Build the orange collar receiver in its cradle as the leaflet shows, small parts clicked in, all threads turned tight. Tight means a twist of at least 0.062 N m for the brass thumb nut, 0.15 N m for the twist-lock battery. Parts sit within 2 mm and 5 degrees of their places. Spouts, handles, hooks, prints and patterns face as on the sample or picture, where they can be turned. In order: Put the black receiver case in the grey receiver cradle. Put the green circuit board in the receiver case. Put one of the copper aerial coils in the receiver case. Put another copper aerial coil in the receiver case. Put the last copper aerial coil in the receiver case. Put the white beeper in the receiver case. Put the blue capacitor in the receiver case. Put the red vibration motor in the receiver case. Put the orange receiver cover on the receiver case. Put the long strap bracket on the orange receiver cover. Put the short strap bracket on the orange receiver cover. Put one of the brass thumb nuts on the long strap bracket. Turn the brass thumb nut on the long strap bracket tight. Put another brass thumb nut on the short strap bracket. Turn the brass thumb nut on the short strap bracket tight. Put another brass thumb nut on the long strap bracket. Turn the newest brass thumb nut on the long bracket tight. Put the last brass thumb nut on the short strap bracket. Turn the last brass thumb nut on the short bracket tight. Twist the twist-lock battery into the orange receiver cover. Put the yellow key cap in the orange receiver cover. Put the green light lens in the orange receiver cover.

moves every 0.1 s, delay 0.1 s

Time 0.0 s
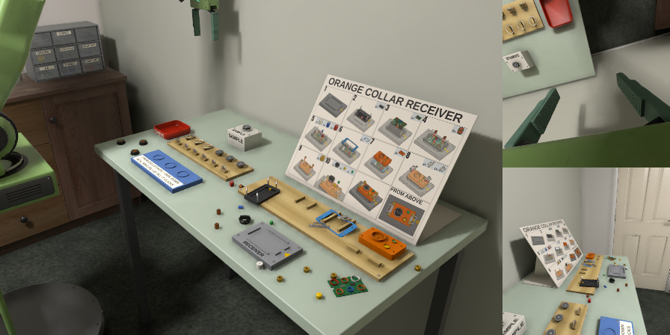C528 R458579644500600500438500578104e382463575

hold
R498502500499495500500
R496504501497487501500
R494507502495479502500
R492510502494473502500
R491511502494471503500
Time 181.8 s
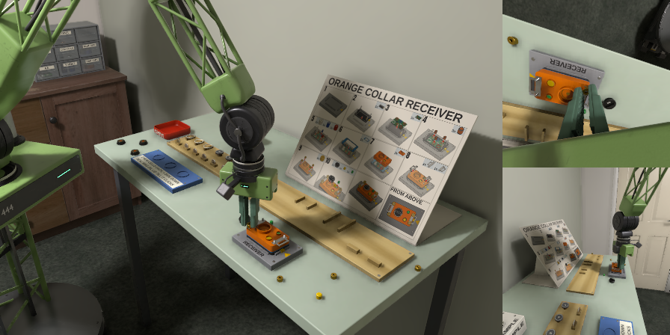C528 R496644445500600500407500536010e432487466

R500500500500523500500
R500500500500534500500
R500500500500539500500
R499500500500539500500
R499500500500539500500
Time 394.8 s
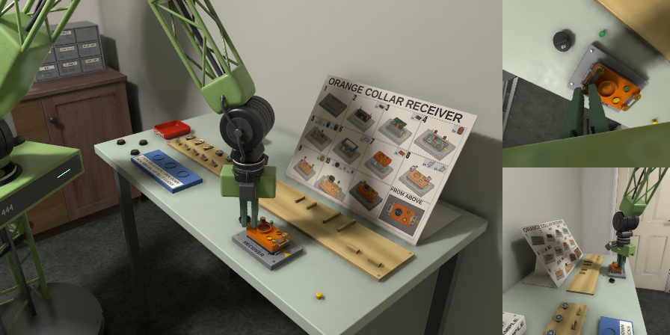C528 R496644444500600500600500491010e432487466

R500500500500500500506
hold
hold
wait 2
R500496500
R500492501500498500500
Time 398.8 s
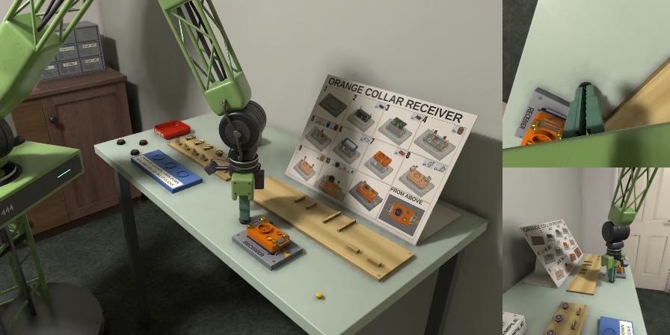C528 R493653464500600500506500600003e438489477

hold
hold
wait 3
R500496500
R500490499
R500477498500499500500
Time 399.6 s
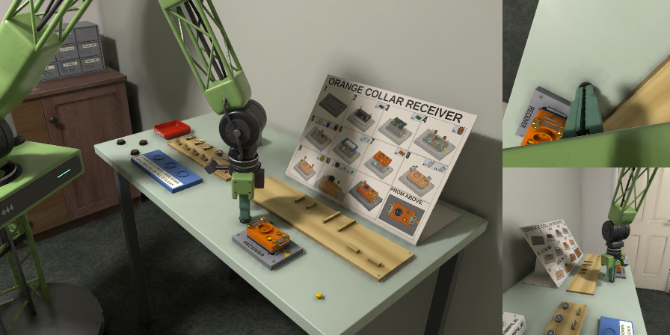C528 R493652464500600500506500600002e437489477

R502467495500495500500
R508466485500484500500
R515474473500474500500
R518486466500468500500
R518495466500466500500
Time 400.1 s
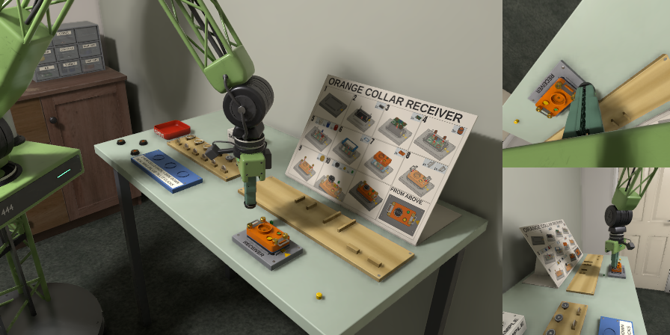C528 R498637456500600500478500597002e429482475

R516503470500469500500
R513506476499475500500
R508506484499484500500
R505507491500492500500
R502506496500496500500
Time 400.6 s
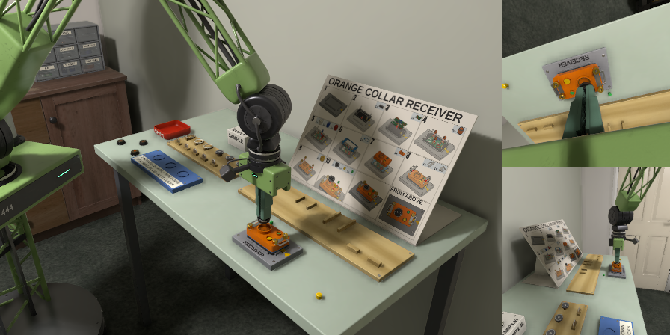C528 R504639443499600500438500578002e433487467

R501503499
hold
hold
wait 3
R499504500500499500500
R499507500
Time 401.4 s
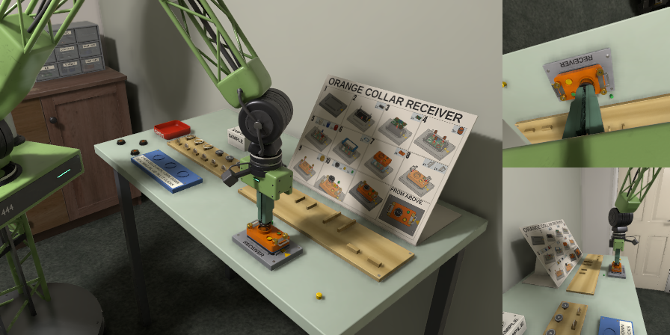C528 R505640442499600500436500577002e434489466

R499509500500499499500
R499508500
R500505500
hold
hold
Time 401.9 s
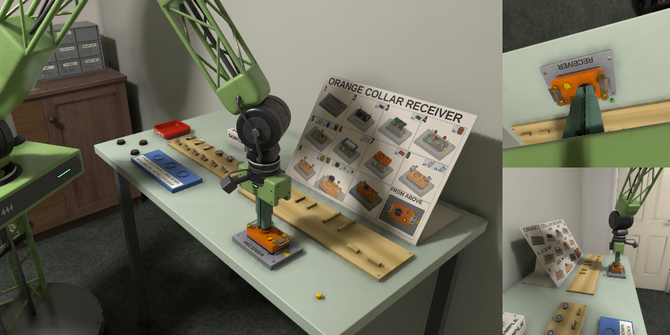C528 R504643442500600500435500576002e435490466

R500502500500516500500
R500502500500533500500
R500502500500540500500
R500502500500541499500
R500502500500541499500
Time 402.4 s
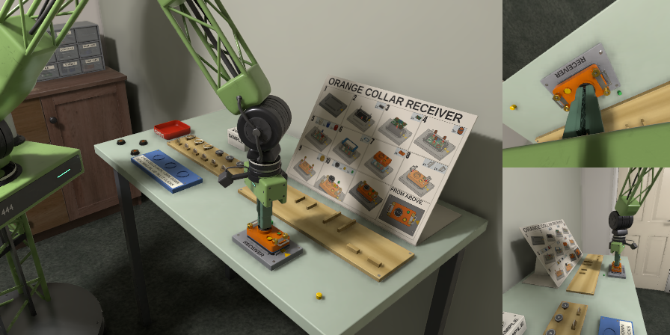C528 R504644442500600500468500595002e436490466

R500502500501541500500
R500502500501541500500
R500502500500541499500
R500502500500541500500
R500502500500539500500
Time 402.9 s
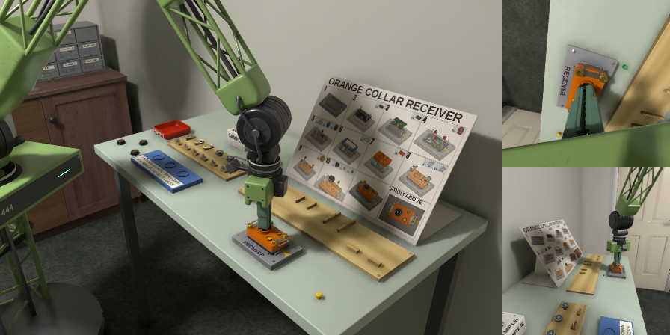C528 R504644442500600500541500591002e436490465

R500501500500530500500
R500501500500520500500
R500501500500511500500
hold
hold
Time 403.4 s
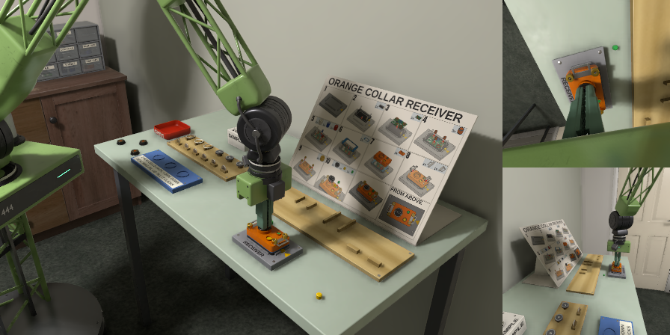C528 R504644442500600500578500563002e436490465

R500501500500503499500
R500501500500504500500
hold
R500501500499503500500
hold
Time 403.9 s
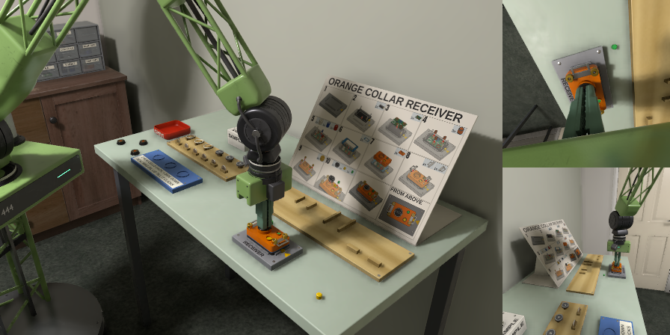C528 R504644442500600500579500561003e436490465

hold
hold
R500500500500502500510
R500499500500502500508
hold
R500500500
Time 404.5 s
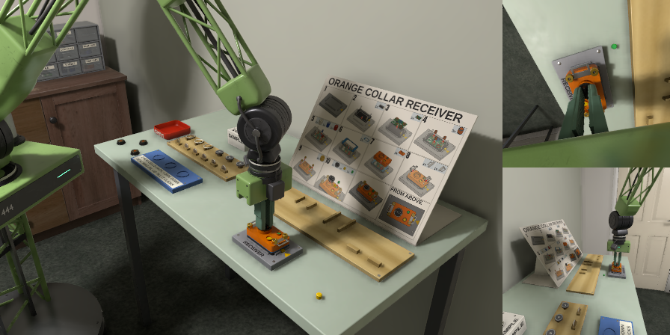C528 R504643442500600500580500560013e435490466

hold
hold
R500494500
R501488499
R505483491
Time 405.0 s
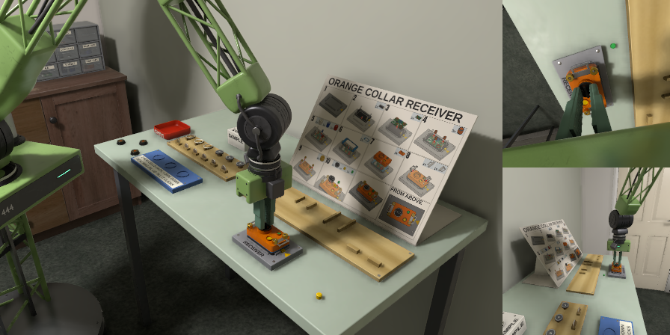C528 R504642442500600500580500559014e435490466

R511483481500499500508
R519488469
R525495461
R527500455500499500500
R526500455
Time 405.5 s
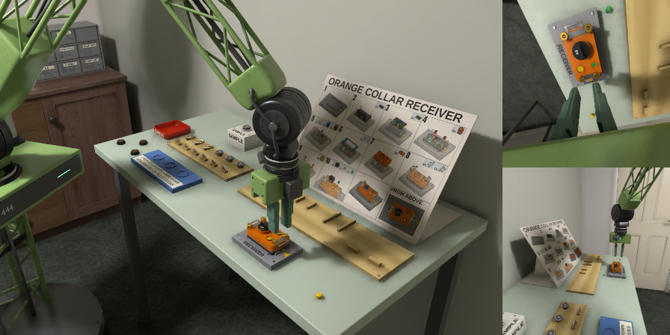C528 R513636428499600500580500560022e435491460

R527500455500499499500
R527504456500498499500
R523512462
R518520470
R511525481
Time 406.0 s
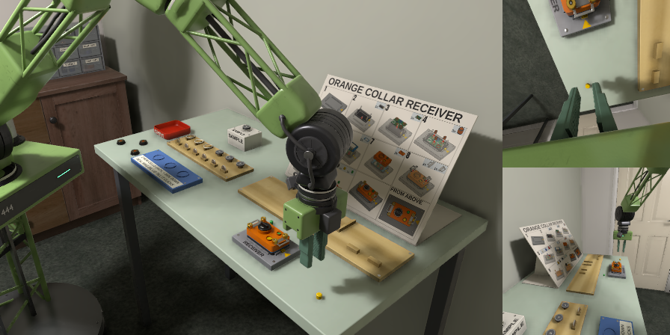C528 R526639405500600501578500562022e442505446

R505524491
R502517498
R500512500
R500506500
R500503500
